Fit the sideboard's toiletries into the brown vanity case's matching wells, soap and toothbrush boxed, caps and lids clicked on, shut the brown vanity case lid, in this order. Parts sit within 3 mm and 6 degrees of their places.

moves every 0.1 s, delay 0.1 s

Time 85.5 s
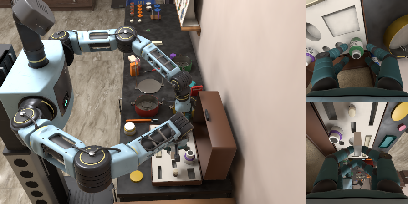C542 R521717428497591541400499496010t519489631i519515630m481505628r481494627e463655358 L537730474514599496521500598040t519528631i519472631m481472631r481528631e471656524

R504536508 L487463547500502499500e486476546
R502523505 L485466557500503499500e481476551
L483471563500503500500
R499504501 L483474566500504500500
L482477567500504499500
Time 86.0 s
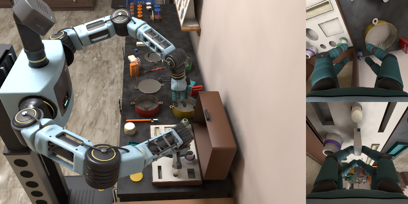C542 R523732431498591541400499496010t519489631i519515630m481505628r481494627e466660363 L533714493516599496524500597040t519528631i519472631m481472631r481528631e465645543

L482479567500504499500
L483482566500504499500
L484484562500504499500
L487488549
L490491534500502500500
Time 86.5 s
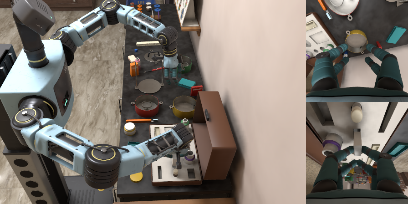C542 R523732431498591541400500496010t519489631i519515630m481505628r481494627e466660363 L526706520518598494530500595040t519528631i519472631m481472631r481528631e450644564

L495495518
hold
hold
hold
hold
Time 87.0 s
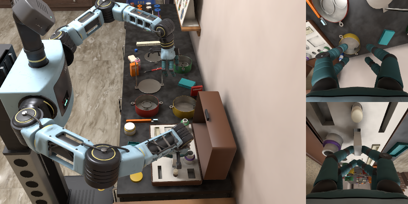C542 R523732431498591541400500496010t519489631i519515630m481505628r481494627e466660363 L524703529518598493531501595040t519528631i519472631m481472631r481528631e445644568

hold
hold
R499500499
L499499499
hold
R499499499
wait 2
R499500499500500501500
R500500498
hold
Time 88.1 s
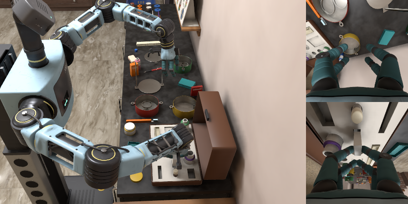C542 R523732430498591541400499496010t519489631i519515630m481505628r481494627e466660363 L524703529518598493531501595040t519528631i519472631m481472631r481528631e446644568

hold
R499500499 L498500499
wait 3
L499499500
hold
hold
R499500500501500500500
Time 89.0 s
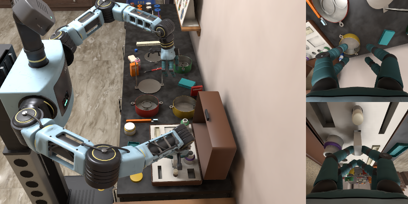C542 R524733430497591541400499496010t519489631i519515630m481505628r481494627e466660363 L524703529518598493531501595040t519528631i519472631m481472631r481528631e446644568

R499501500501500499500
R498503500
R498506500
R498511500
R499515500
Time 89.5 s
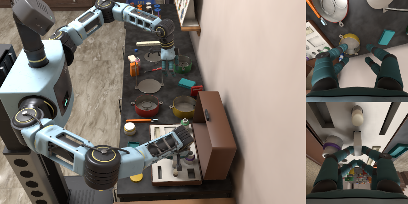C542 R524734430498591542400499496010t519489631i519515630m481505628r481494627e466661363 L524703529518598493531501595040t519528631i519472631m481472631r481528631e446644568

R499514500
R499511500
R499506500
R499503500
hold
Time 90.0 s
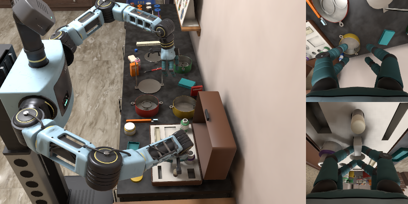C542 R524739430498591542400499496010t519489631i519515630m481505628r481494627e467664364 L524703529518598493531501595040t519528631i519472631m481472631r481528631e446644568

hold
hold
Rt500507498i500487495m500493497r500507497
Rt500501500i500501500m500500501r500499500
Rt500498500i500502500m500502500r500498500
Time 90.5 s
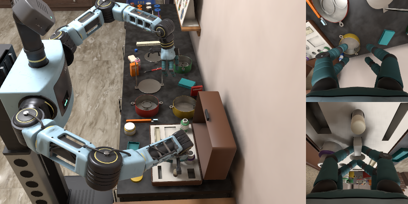C542 R524739430498591542400499496011t519488631i519515630m481506628r481494628e467664364 L524703529518598493531501595040t519528631i519472631m481472631r481528631e446644568

Rt500496500i500504500m500504500r500496500
Rt500493500i500505500m500508501r500493501
Rt500493500i500506500m500509502r500491502
Rt500496500i500501500m500509502r500492502
Rr500494502
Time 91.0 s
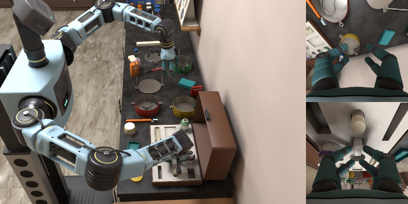C542 R524739430498591542400499496025t519480631i519522631m481514630r481486629e467664364 L524703529518598493531501595040t519528631i519472631m481472631r481528631e446644568

R499496500m500504501r500496501 L496501501
R499491500m500503501r500497501 L490503504500502500500
R497483502499503500500 L480508509501505501500
R493473506498507500500 L467514516501509501500
R489469511496512500500 L456519521501512502500
